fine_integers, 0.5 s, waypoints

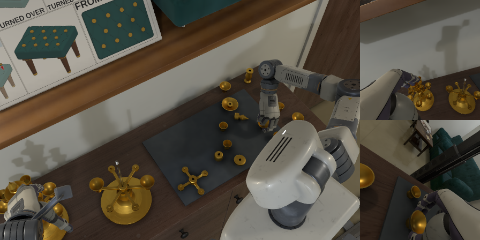R 388 -461 41, 10 18 -98, -87 50 0, 38, tips 15 20 124, 24 72 125, 6 73 125, -10 40 65, -22 39 58. L 400 361 521, 0 -34 -94, -100 0 0, 96, tips 15 12 123, 21 -106 124, 4 -106 125, -13 -107 122, -28 -104 102. Base. Camera -28 391 1351, 41 -39 -83, -68 -73 1
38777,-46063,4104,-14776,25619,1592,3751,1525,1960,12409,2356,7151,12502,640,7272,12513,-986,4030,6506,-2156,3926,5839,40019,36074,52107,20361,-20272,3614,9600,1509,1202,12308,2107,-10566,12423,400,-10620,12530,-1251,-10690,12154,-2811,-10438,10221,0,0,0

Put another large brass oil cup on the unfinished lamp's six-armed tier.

38885,-43754,7897,-14318,25875,1548,2184,1559,2886,12329,2315,6778,12453,640,6772,12413,-976,4003,5932,-2086,3949,5411,40022,36112,52095,20360,-20272,3616,9600,1509,1202,12308,2107,-10566,12423,400,-10619,12530,-1251,-10691,12154,-2811,-10437,10222,1,6,1
